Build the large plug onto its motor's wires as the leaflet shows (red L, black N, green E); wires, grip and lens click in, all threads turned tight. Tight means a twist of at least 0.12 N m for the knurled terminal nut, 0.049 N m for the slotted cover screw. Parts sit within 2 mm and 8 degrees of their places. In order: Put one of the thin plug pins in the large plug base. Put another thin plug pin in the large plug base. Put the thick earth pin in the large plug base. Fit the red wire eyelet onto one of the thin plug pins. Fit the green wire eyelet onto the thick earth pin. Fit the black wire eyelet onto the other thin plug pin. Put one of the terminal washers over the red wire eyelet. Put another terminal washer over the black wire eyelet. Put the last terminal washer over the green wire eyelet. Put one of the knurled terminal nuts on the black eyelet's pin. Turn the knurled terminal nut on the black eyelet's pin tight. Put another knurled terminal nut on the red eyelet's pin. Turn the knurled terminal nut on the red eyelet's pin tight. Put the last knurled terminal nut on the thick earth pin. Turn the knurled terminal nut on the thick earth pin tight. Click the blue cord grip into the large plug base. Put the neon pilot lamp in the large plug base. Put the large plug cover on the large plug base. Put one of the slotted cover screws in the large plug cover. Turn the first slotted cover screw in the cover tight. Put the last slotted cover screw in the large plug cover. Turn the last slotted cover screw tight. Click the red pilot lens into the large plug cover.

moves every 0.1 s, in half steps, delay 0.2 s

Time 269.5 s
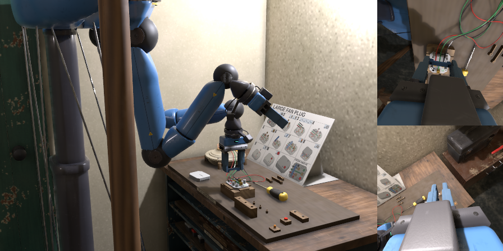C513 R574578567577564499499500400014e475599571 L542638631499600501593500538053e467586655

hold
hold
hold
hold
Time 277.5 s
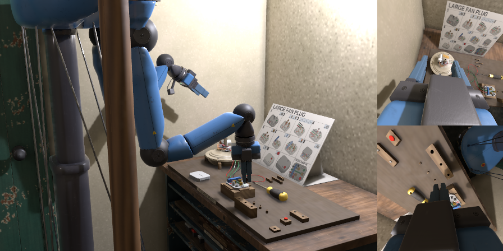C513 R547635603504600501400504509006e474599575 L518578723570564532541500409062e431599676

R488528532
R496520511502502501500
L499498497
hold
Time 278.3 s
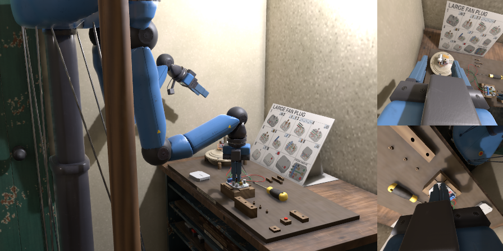C513 R543640615500600500402500519006e475599577 L518577723570564532541500409062e431599676

R500514500500494500500
R500510500
R500508500
R500506500
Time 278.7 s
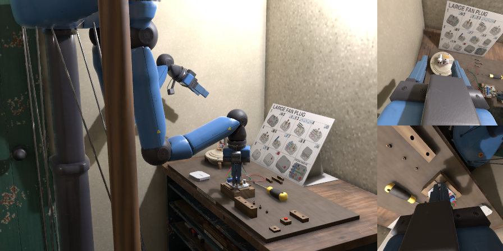C513 R543643615500600500401500516006e474599577 L518577723570564532541500409062e431599676

hold
hold
hold
R500502500
R500504500
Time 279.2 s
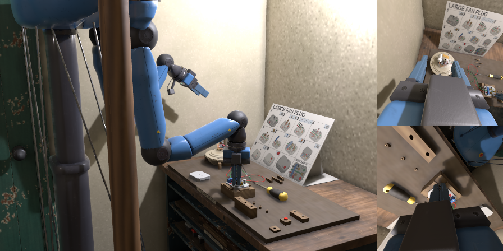C513 R543644615500600500401500516006e474599577 L518578723570564532541500409062e431599676

R500506500
R500508500
R500506500
hold
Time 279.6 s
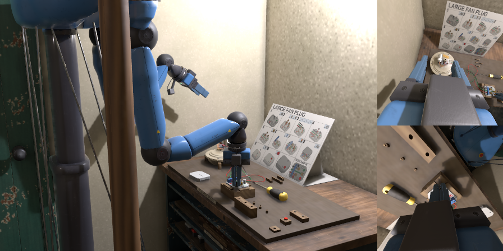C513 R543645615500600500401500516006e474599577 L518577723570564532541500409062e431599676

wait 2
R498500499498498499510
R498500499498498499504
R500500500500500500500
hold
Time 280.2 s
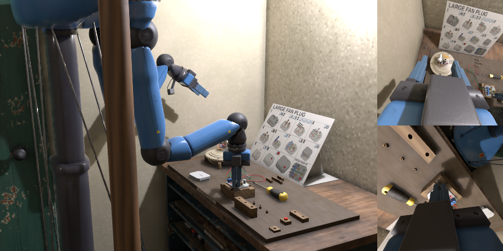C513 R543645615500600500401500515006e474599577 L518577723570564532541500409062e431599676

hold
hold
hold
hold
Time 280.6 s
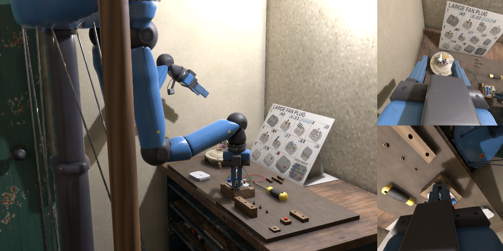C513 R543645615500600500401500515010e474599577 L518577723570564532541500409062e431599676

R500488500
R497476501500500500540
R493466508500494500540
R487464523500486500540
R468476557500478500540
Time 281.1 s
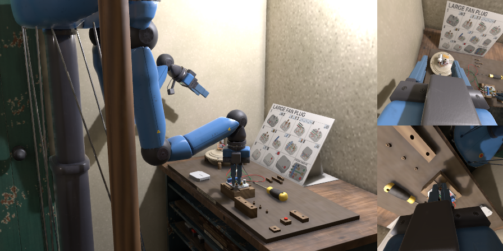C513 R542641616500600500401500513010e474599577 L518577723570564532541500409062e431599676

R449492589500472500540
R438500604500468500540
R435502610500466500535
R435500610501466503500
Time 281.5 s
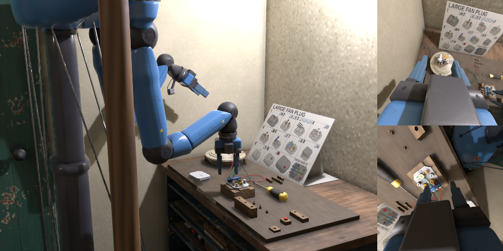C513 R533638633501600499400501493053e475599581 L518577723570564532541500409062e431599676

R435500608501466503500
R437500608502464501500
R438504606502464501500
R448518587501468503500
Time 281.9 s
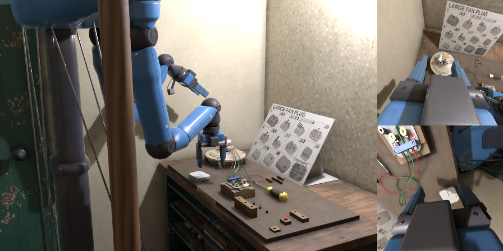C513 R520638654500600499405500470085e477597588 L518578723570564532541500409062e431599676

R465534560501472503500
R482542530502482501500
R495538509
R500522500502498501500
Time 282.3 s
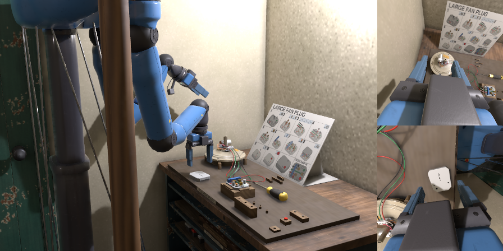C513 R510644671500600499414500448085e477595599 L518578723570564532541500409062e431599676

hold
hold
R500500500
hold
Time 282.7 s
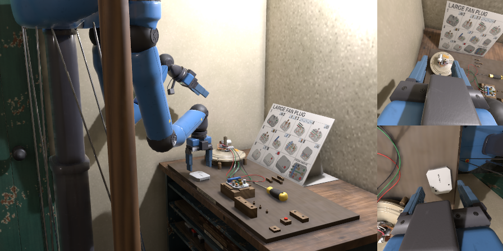C513 R510647671500600500415500448085e477595599 L518577723570564532541500409062e431599676

hold
R500516500
R499532497
R499534497
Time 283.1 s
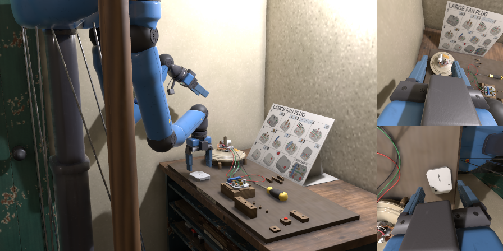C513 R510649671500600500415500448085e477595598 L518578723570564532541500409062e431599676

R500526500
R500520500
R500518500
R500510500
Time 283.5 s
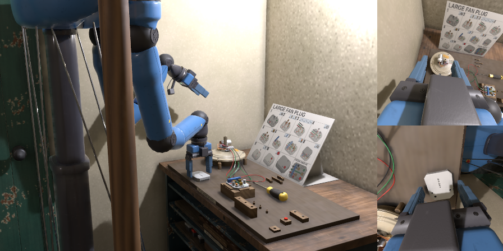C513 R510655671500600500415500448085e477595598 L518578723570564532541500409062e431599676

hold
hold
R498500499500500500460
R498500499500500500460
R500500500500500500460
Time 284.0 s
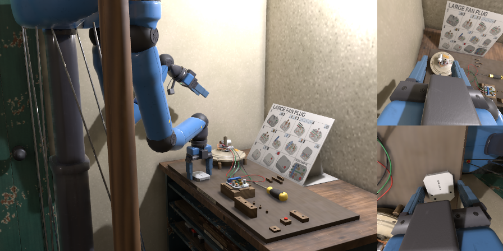C513 R510656671500600500415500448085e477595598 L518577723570564532541500409062e431599676

R500500500500500500460
R500500500500500500460
R500500500500500500490
R501500498498500499490
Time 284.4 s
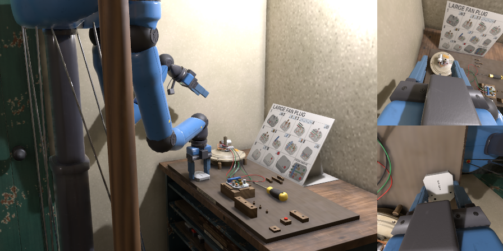C513 R510656671500600500415500448064e477595598 L518577723570564532541500409062e431599676

R500500500498500499490
R500500500500500500500
hold
hold
hold
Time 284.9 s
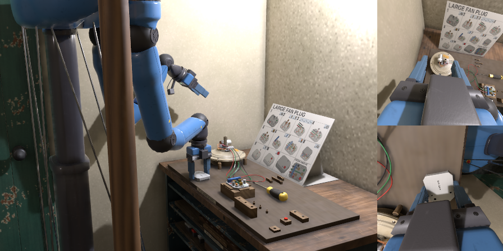C513 R510656671500600500415500448064e477595598 L518578723570564532541500409062e431599676

hold
R500488500
R500474500500496500500
R500456500500476500500
R500442500500452500500
R501434498500432500500
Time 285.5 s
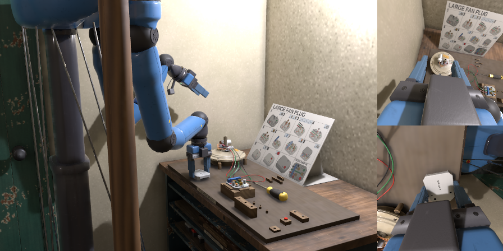C513 R510653671500600500417500445064e477595598 L518578723570564532541500409062e431599676

R504432493498418499500
R514444481498414499500
R525460468500412500500
R535478454499412502500
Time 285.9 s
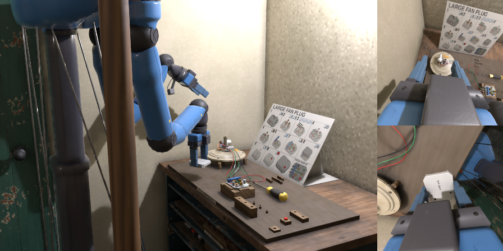C513 R511638670501600500458500409064e478595598 L518577723570564532541500409062e431599676

R542490444498412499500
R547498437498410499500
R547500435498410499500
R549500438500412500500
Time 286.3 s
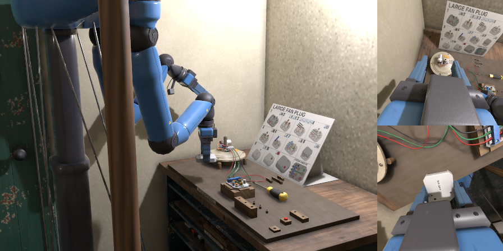C513 R519634659500600500524500403064e479596592 L518578723570564532541500409062e431599676

R548500439500412500500
R547500437499410497500
R549500436499410497500
R549500436498412499500
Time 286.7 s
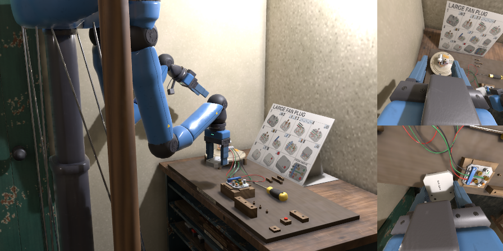C513 R530634645499600500580501440064e479597587 L518577723570564532541500409062e431599676

R547500437498412499500
R546502441500410500500
R541510448500416500500
R524524470499440497500
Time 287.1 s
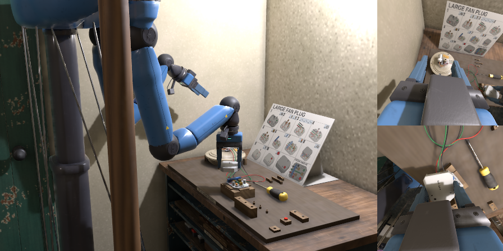C513 R539634632500600500600500495064e480598584 L518577723570564532541500409062e431599676

R507534490499468497500
R500524500500486500500
R497508501500496500500
hold
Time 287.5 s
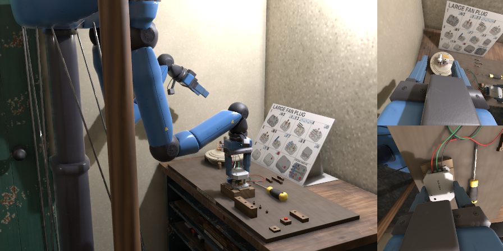C513 R545640625500600500591500541064e480598582 L518578723570564532541500409062e431599676

hold
hold
R500504500
R500508500
R500508500
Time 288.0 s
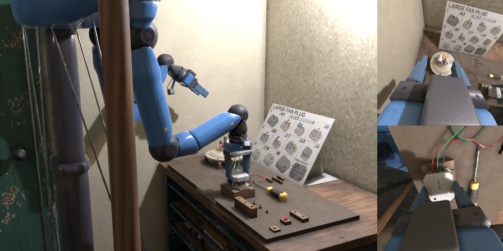C513 R545640625500600500591500541064e480598582 L518577723570564532541500409062e431599676

R501506498499500497500
R501506498
R500506500500500500500
hold
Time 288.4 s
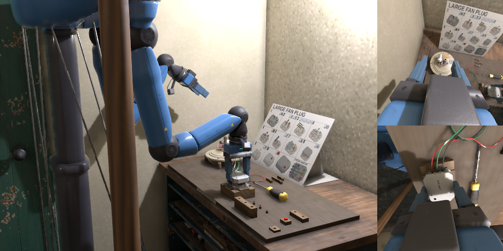C513 R545642625501600499591499541064e479598581 L518578723570564532541500409062e431599676

hold
hold
R500504500
R500508500
R498510499
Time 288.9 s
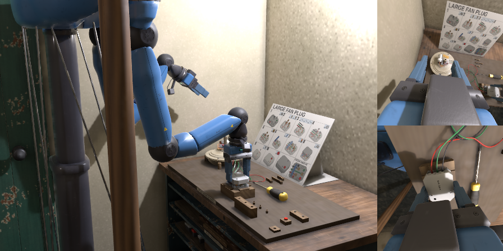C513 R545643625501600499591500541064e480598581 L518578723570564532541500409062e431599676

R498508499
R500508500
R500506500
R500504500
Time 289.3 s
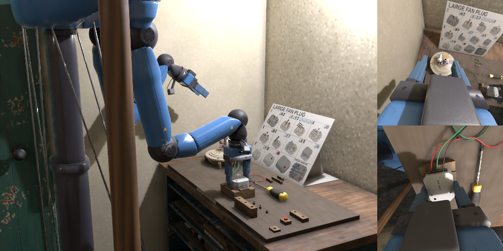C513 R545645625501600499591500541064e479598581 L518577723570564532541500409062e431599676

hold
hold
hold
R500500500500500500510
R500500500500500500509
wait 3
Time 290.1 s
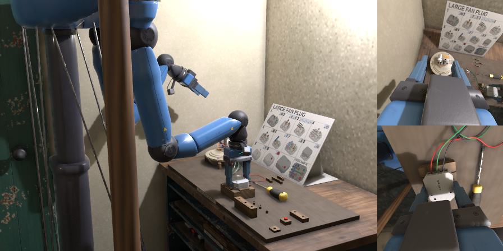C513 R545645625500600500591500541064e479598581 L518578723570564532541500409062e431599676

hold
R500500500
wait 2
R500486500
R501470498500500500460
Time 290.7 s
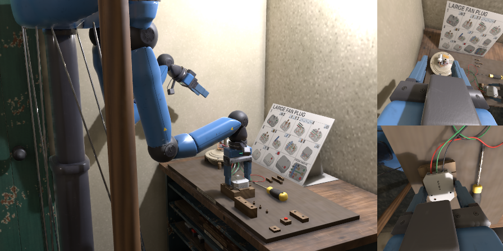C513 R545646625500600500591500541073e479598581 L518577723570564532541500409062e431599676

R507462492500494500460
R519462479500486500460
R545476449500476500460
R568492421500466500460
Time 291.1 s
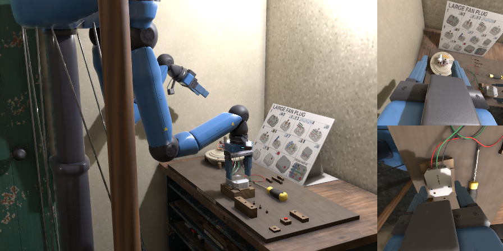C513 R547638623501600500589500546056e481598582 L518577723570564532541500409062e431599676

R581500408500462500500
R586500405500462500500
R586500403498462499500
R585500403498462499500
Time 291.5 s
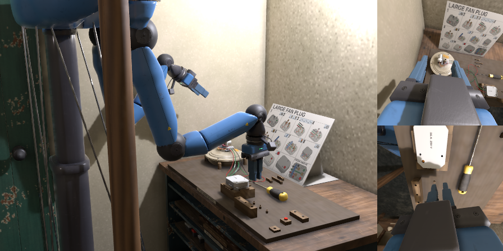C513 R564637604500600501573500568016e489596579 L518577723570564532541500409062e431599676

R585500403498462499500
R581504408498462499500
R562526429500464500500
R541548456501468498500
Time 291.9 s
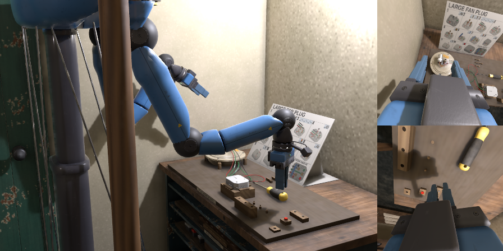C513 R582638583500600500551500586016e503591575 L518577723570564532541500409062e431599676

R519552479499478497500
R504542495
R499522502
hold
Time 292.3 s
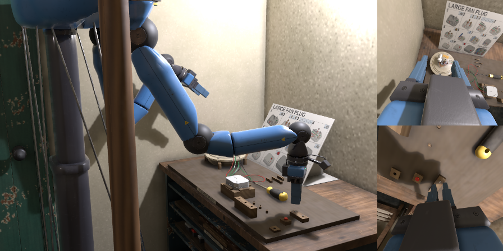C513 R587648577500600500536500593016e507589573 L518577723570564532541500409062e431599676

R499500502500498500500
hold
hold
hold
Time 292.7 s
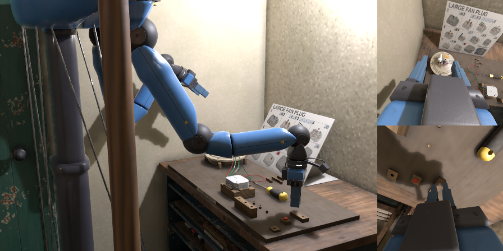C513 R587649577500600500535500594016e507589573 L518577723570564532541500409062e431599676

R500512500
R500526500
R500526500
R500518500
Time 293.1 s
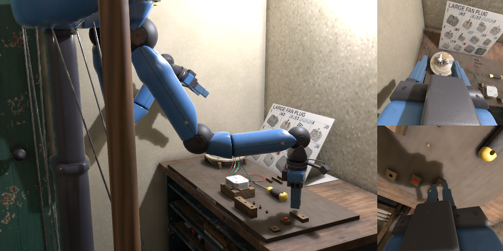C513 R587652577500600500535500594016e508589573 L518577723570564532541500409062e431599676

hold
R500502500
R500500500501500498484
hold
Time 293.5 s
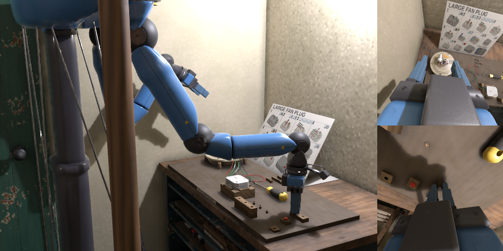C513 R587654577500600500535500594016e508589573 L518577723570564532541500409062e431599676

hold
hold
hold
hold
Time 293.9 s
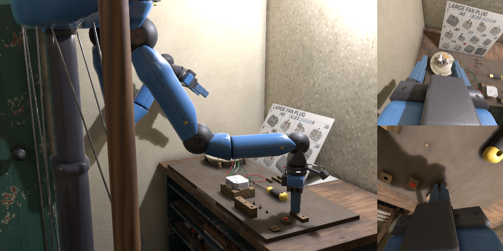C513 R587654577501600500535500594006e507589573 L518577723570564532541500409062e431599676

R498484499
R497468501
R488452511499494502500
R474440523499488502500
R451426543500478500500
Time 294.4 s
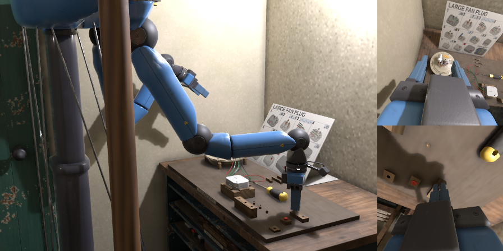C513 R587649577501600500535500594006e506590574 L518578723570564532541500409062e431599676

R430422564500470500500
R409446583499466502500
R398476594501466503500
R394494599503466497500
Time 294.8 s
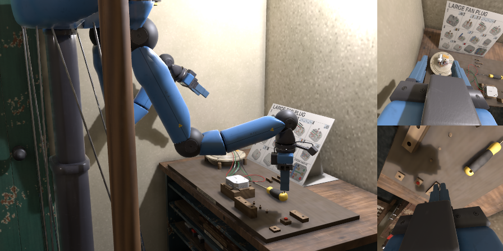C513 R575634589501600500517500599006e495594577 L518578723570564532541500409062e431599676

R397500598504466493500
R403510591504468495500
R414518582503472499500
R439526554498480506500
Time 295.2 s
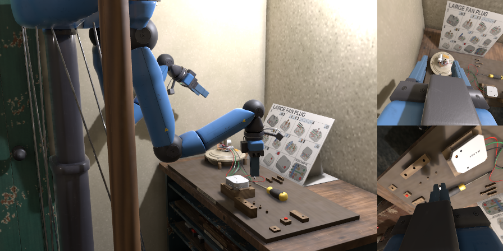C513 R552632610505600501491499600006e478598578 L518578723570564532541500409062e431599676

R466530529497490510500
R486522512498496508500
hold
hold
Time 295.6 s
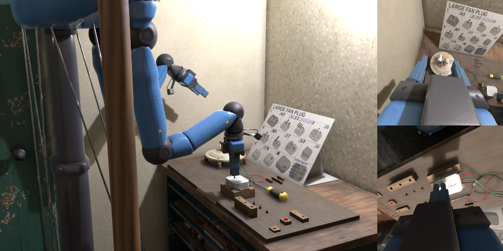C513 R541638620501600500479500598006e475599578 L518577723570564532541500409062e431599676

hold
hold
R500504500
R500508500
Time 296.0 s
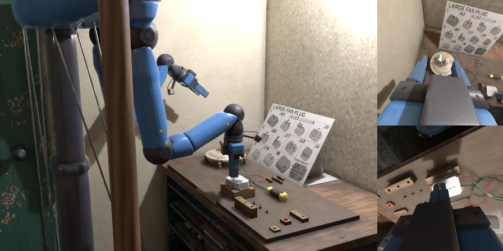C513 R541638620500600500479500598006e475599578 L518577723570564532541500409062e431599676

R500508500
R500506500
hold
hold
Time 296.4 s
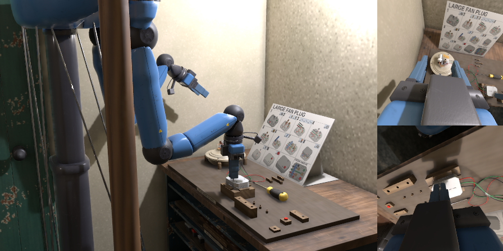C513 R541640620500600500479500598006e475599578 L518578723570564532541500409062e431599676

hold
R500502500500506500500
R499504502500512500500
R499504502500512500500
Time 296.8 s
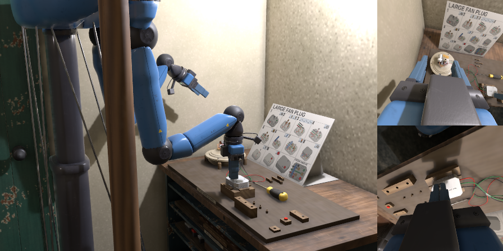C513 R541640620500600500481500598006e475599578 L518577723570564532541500409062e431599676

R500502500500512500500
R498500499500514500500
R498498499500514500500
R500498500500514500500
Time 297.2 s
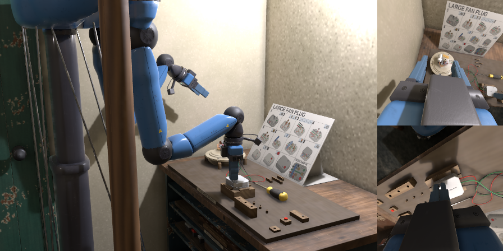C513 R541641621500600500491500600006e475599578 L518577723570564532541500409062e431599676

R501500498500514500500
R501500498500514500500
R500500500500514500500
R500500500500512500500
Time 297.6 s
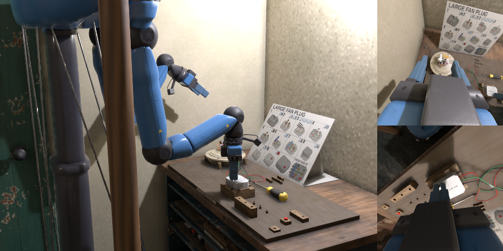C513 R541641620500600500501500600006e475599578 L518577723570564532541500409062e431599676

R500500500500512500500
R500498500500514500500
R500498500500514500500
R499500502500514500500
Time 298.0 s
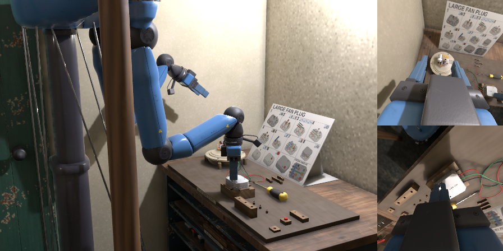C513 R541641620500600500512500599006e475599578 L518577723570564532541500409062e431599676

R499500502500514500500
R500500500500512500500
R500500500500512500500
hold
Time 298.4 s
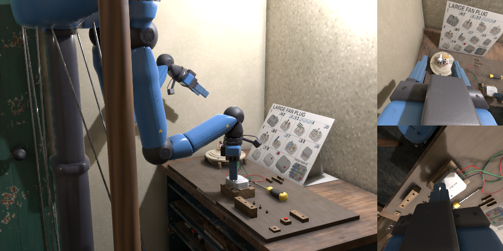C513 R541641621500600500522500598006e475599578 L518577723570564532541500409062e431599676

R500502500500502500500
hold
hold
hold
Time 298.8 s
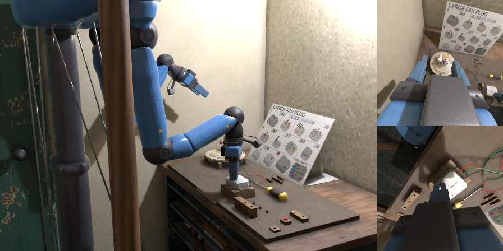C513 R541641620500600500525500597006e475599578 L518577723570564532541500409062e431599676

hold
R500504500500508500500
R500506500500522500500
R500504500502556501500
R500504500502592501500
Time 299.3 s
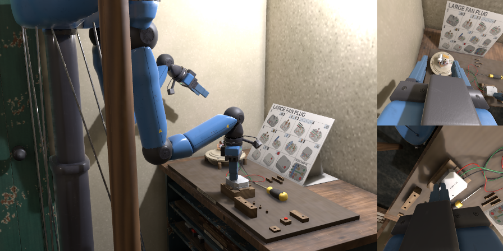C513 R541642620500600500530500595006e475599578 L518577723570564532541500409062e431599676

R500504500500608500500
R499504502500610500500
R499504502500610500500
R499504502500610500500
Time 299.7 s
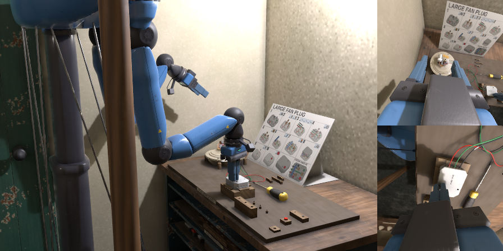C513 R541642620500600500583500555006e475599578 L518577723570564532541500409062e431599676

R499504502500610500500
R499504502502610501500
R499504502502610501500
R501504503502610501500
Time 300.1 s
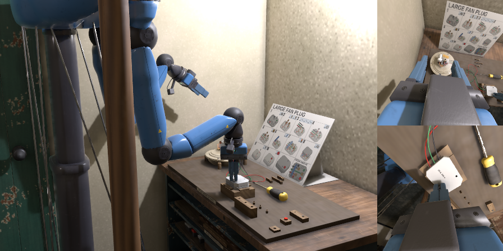C513 R541642620501600500597499476006e475599578 L518577723570564532541500409062e431599676

R501504503500610500500
R502504501500612500500
R502504501502610501500
R502504501502610501500
